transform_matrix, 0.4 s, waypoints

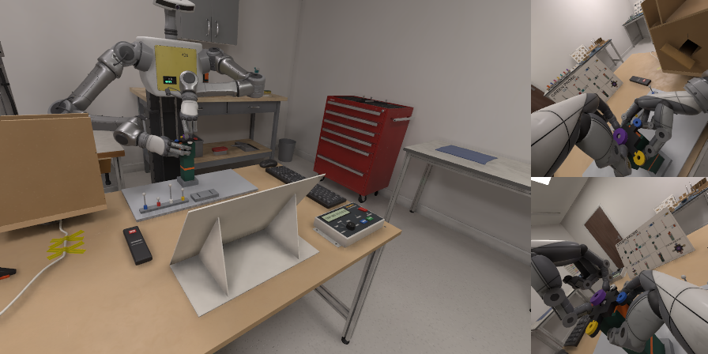R 562 -138 179, 0 95 -31, 100 0 0, 39, tips 14 22 134, 26 77 135, 7 77 135, -11 47 60. L 561 -131 227, -2 -1 -100, -94 33 1, 17, tips 16 -27 122, 17 -75 124, 7 -47 79, -11 -44 70. Base. Camera 1585 -525 557, -70 58 -42, 60 80 10
right matrix: 0.003 1.000 0.001 0.562 0.307 -0.002 0.952 -0.138 0.952 -0.002 -0.307 0.179; gripper: 0.039; thumb: 0.014 0.022 0.134; index: 0.026 0.077 0.135; middle: 0.007 0.077 0.135; ring: -0.011 0.047 0.060
left matrix: -0.330 -0.944 -0.016 0.561 -0.944 0.330 -0.008 -0.131 0.013 0.013 -1.000 0.227; gripper: 0.017; thumb: 0.016 -0.027 0.122; index: 0.017 -0.075 0.124; middle: 0.007 -0.047 0.079; ring: -0.011 -0.044 0.070
base: 0.000 0.000 0.000

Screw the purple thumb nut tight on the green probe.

right matrix: 0.003 1.000 0.001 0.563 0.307 -0.002 0.952 -0.137 0.952 -0.002 -0.307 0.179; gripper: 0.024; thumb: 0.014 0.053 0.125; index: 0.025 0.061 0.132; middle: 0.006 0.064 0.130
left matrix: -0.140 -0.990 -0.001 0.560 -0.990 0.140 0.004 -0.132 -0.003 0.002 -1.000 0.227; middle: 0.007 -0.047 0.080; ring: -0.011 -0.044 0.071
